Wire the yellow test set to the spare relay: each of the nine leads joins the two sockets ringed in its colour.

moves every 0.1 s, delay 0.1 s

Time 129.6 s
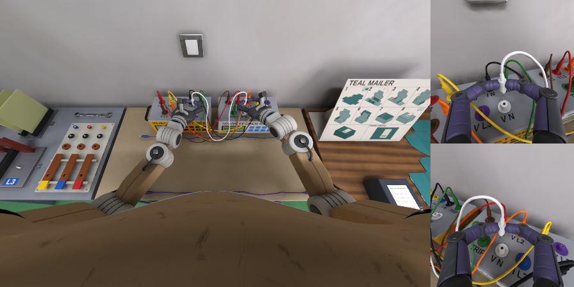C564 R529624368461535585591501542006t500488630i500511630e573607254 L471624367525524594597500474006t500512629i500489630e427608251 E500563

hold
hold
hold
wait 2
R503505496 L500505499
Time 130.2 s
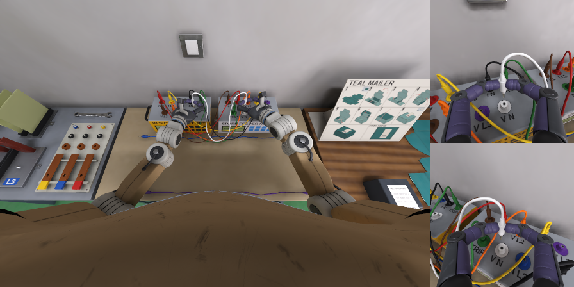C564 R529625368461535585591500542006t500488630i500511630e573607254 L471624367525524594597500474006t500513629i500490630e427608251 E500563

R505511494 L500510499
R504512494 L500512499
R502510497 L499510499
R500508499 L499508499
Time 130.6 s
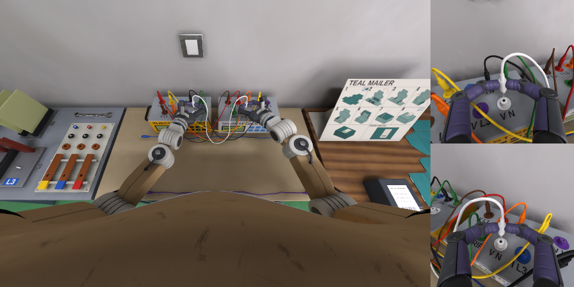C564 R530629367461535585591501542006t500488630i500511630e574607252 L471628367525524594597500474006t500513629i500490630e427608251 E500563

R499507499 L499506499
R499506499 L500505498
R499504498 L500504496t500490495i500515492
R499503498t500511493i500483489 L500503497
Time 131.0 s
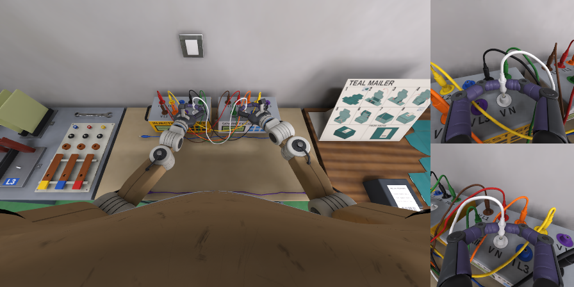C564 R530632367461534585591500542006t500488630i500511630e574607252 L471631367525524594597500474006t500513629i500490630e427608251 E500563

Rt500513492i500480487 L500501498
Rt500515491i500477484 Lt500488493i500518488
Rt500516489i500475481 Lt500486492i500521486
R500500499t500519486i500471477 Lt500484489i500525481
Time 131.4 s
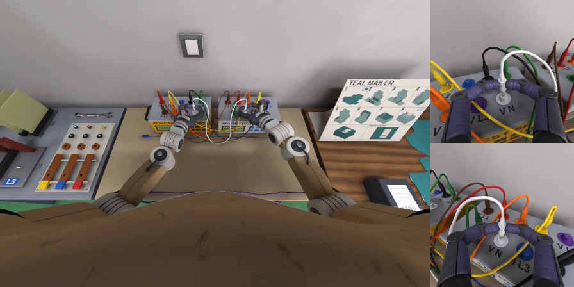C564 R530632367461535585591500542006t500488630i500511630e574607252 L471632367525524594597500474006t500512629i500489630e428608251 E500563

R500502499t500520485i500470475 L499503498t500482488i500528479
R500505498 L499506498t500480486i500530476
R500507498 L499508498
R500509498 L499509498t500480485
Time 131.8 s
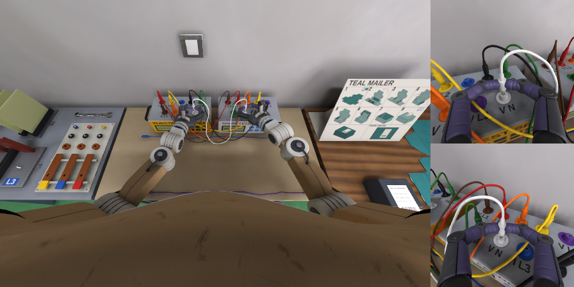C564 R530633367461534585591500542006t500488629i500511630e573607252 L471633367525524594597500474006t500512629i500489630e428608251 E500563

R500511498 L499511498i500530475
R501513498 L499513497
R500511498 L498514497
R501513498 L498513497
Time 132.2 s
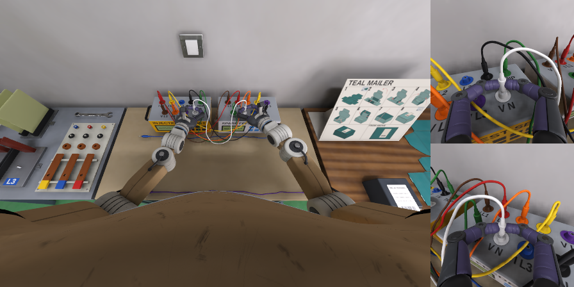C564 R530635367461533586591500542006t500488629i500511630e573607253 L471635367525523594597500474006t500511629i500489631e428608252 E500563

hold
hold
hold
R501508498 L498507497
R501504498 L498503497
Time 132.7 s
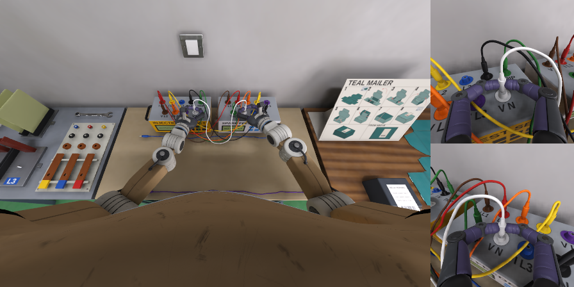C564 R530635368461533586591500542006t500488629i500511630e573607254 L472635368525522594597500474005t500511629i500489630e429608253 E500563

R501501498 L498500497
R501498498 L498498497
hold
L498498497
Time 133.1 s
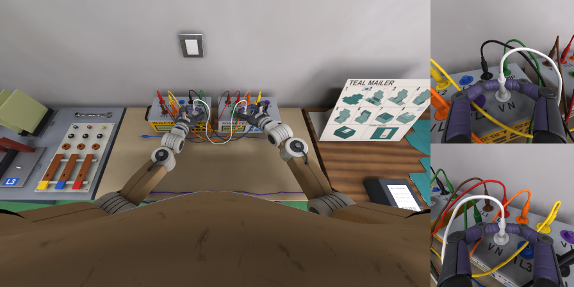C564 R530635367461535585591500542006t500488629i500511630e573607252 L471635367525525594597500474005t500511630i500489631e428608251 E500563

hold
hold
L500498498
R501498498
hold
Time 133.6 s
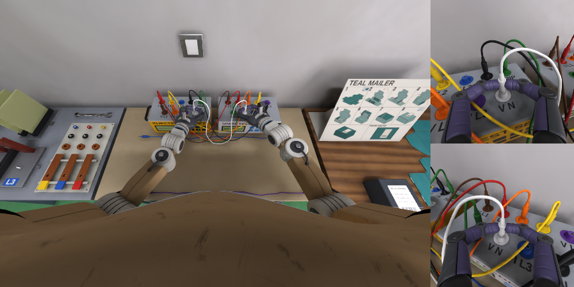C564 R530635366461535585591500542006t500488629i500511630e573608251 L472635366525524594597500474005t500511630i500489631e428608251 E500563

hold
L500498499
R500498498
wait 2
Rt500519486i500470476 Lt500481486i500530476
Rt500513491i500478484 Lt500487491i500522484
Rt500501498i500495495 Lt500499497i500505495
Rt500493501i500506500 Lt500507501i500494500
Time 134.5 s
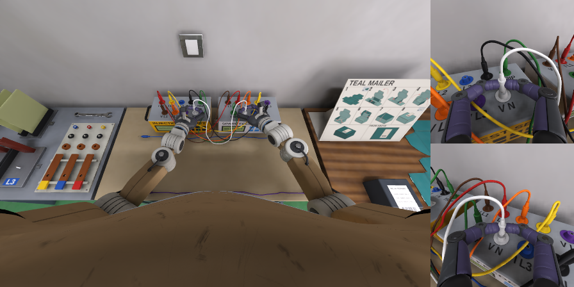C564 R530635366461535585591500542006t500488629i500511631e573608251 L472635367525524594597500474006t500511630i500489631e428608251 E500563

Rt500493501i500508500 Lt500508501i500492500
Rt500493501i500509501 Lt500507501i500492501
Rt500497500i500505500 Lt500503500
Ri500502500 Li500499500
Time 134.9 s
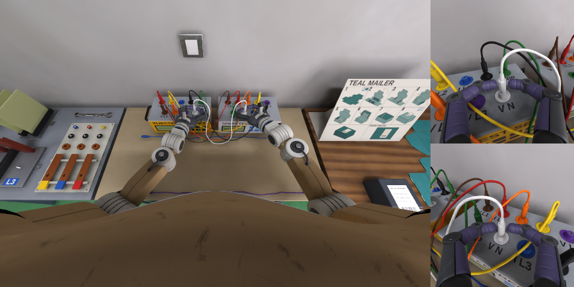C564 R530635366461535585591500542019t500481630i500517630e573608251 L472635367525524594597500474019t500519630i500483630e428608251 E500563

Rt500501500 Lt500499500
Ri500499500
L499499498
R500498498 L498497496
R501497496 L496495492
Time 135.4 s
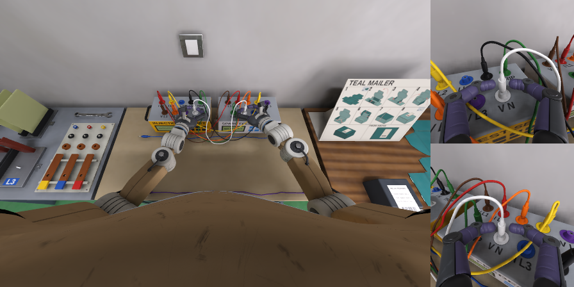C564 R530635366461535585591500542020t500481630i500518630e573608252 L472635367525524594597500474021t500519630i500482631e428608251 E500563

R502495492 L493491484
R503494487501500500500 L487488476
R506493476502502499500 L473487465498500500500
R509495466502504499500 L459489457495500500500
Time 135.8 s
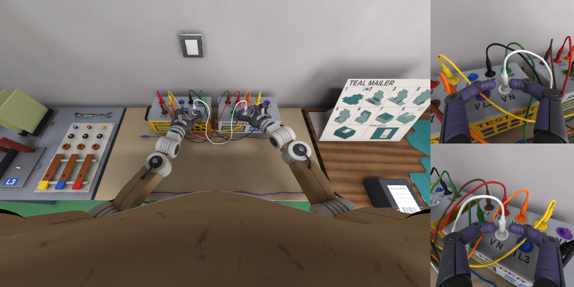C564 R531633363461534586591500541020t500481630i500518630e574608249 L468631359525525593597500474020t500519630i500482631e425609245 E500563

R511500460502505499500 L448495457491500500500
R514505461501506499500 L442504465488499500500e447488473
R519511465500508498500 L437512474486498501500e443483483
R524515471498509498500 L437518482485498502500
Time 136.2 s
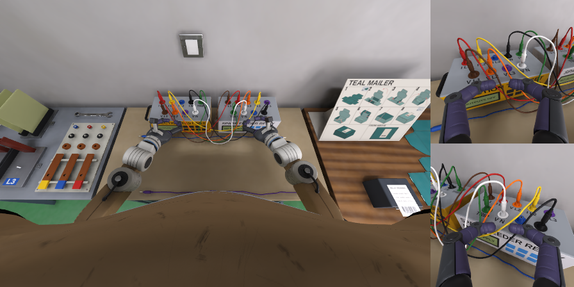C564 R537634348468534589594498534020t500481630i500518630e575609233 L446631344524538589597496475020t500519630i500482631e407607231 E500563

R532519478496510499500 L438524490484497502500
R540524484492511499500 L438528497483495503500
R548527494488511499500 L443530505484493504500
R555529504484512499500 L447532513485492505500
